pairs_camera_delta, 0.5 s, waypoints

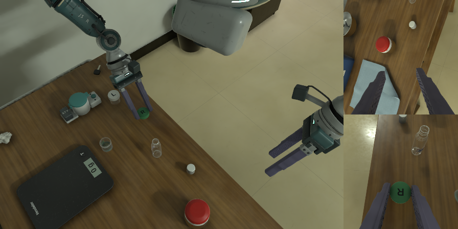R -87 -10 894, 36 83 42, -79 51 -33, 36. L 222 102 652, -51 59 63, 38 -49 78, 54. Camera 791, -2 -56 -83

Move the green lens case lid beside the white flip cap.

R: position x=+41 y=+38 z=-97 rotation rx=-0.4 ry=-5.2 rz=-7.9 grip=-36 | L: position x=+0 y=+0 z=+0
